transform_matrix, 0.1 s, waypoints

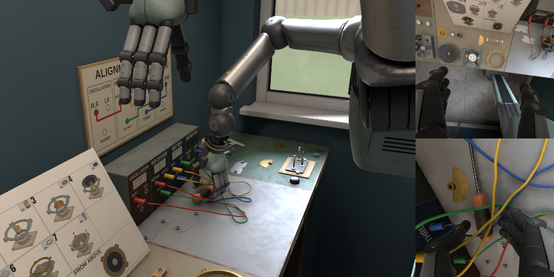R 526 -204 40, 23 -2 -97, -93 29 -23, 50, tips 0 -35 145, 23 34 146, 0 32 146, -23 35 146. L 403 272 494, 0 0 -100, 0 -100 0, 126, tips 0 76 145, 23 -74 147, 0 -74 147, -23 -74 147. Base. Camera 139 767 622, 34 -87 -37, -93 -36 0
right matrix: -0.291 -0.928 0.231 0.526 -0.956 0.294 -0.022 -0.204 -0.047 -0.228 -0.973 0.040; gripper: 0.050; thumb: 0.000 -0.035 0.145; index: 0.023 0.034 0.146; middle: 0.000 0.032 0.146; ring: -0.023 0.035 0.146
left matrix: 1.000 0.001 -0.002 0.403 0.001 -1.000 -0.001 0.272 -0.002 0.001 -1.000 0.494; gripper: 0.126; thumb: 0.000 0.076 0.145; index: 0.023 -0.074 0.147; middle: 0.000 -0.074 0.147; ring: -0.023 -0.074 0.147
base: 0.000 0.000 0.000

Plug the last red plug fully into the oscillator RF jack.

right matrix: -0.301 -0.928 0.219 0.507 -0.953 0.304 -0.021 -0.203 -0.047 -0.215 -0.975 0.085; gripper: 0.052; thumb: 0.000 -0.037 0.146; index: 0.023 0.033 0.147; ring: -0.023 0.032 0.146
left matrix: 1.000 0.001 -0.001 0.402 0.001 -1.000 -0.001 0.273 -0.001 0.001 -1.000 0.494
